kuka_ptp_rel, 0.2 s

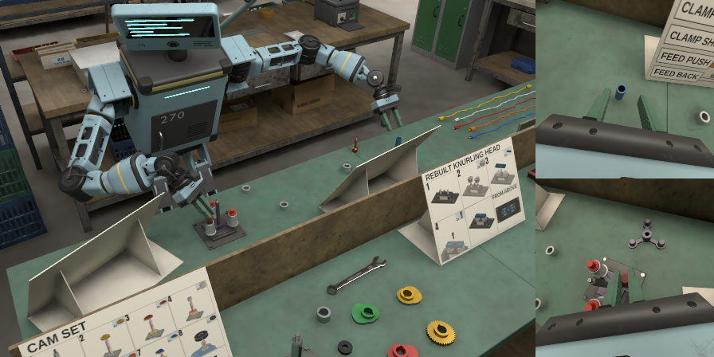R joints 74 40 -55 117 47 -72 -152, 545 -115 114, 54 38 -75, 58 -81 0, 12. L joints 89 95 -84 64 -46 39 -51, 439 770 116, 69 1 -72, 1 -100 -1, 48. Torso joints 431. Base. Camera 1640 -552 1130, -69 41 -60, 51 86 0

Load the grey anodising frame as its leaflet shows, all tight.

R: PTP_REL {A1 -0.51, A2 0.14, A3 -0.23, A4 -0.19, A5 -0.43, A6 0.66, A7 -0.12}
R: GRIP(0.0)
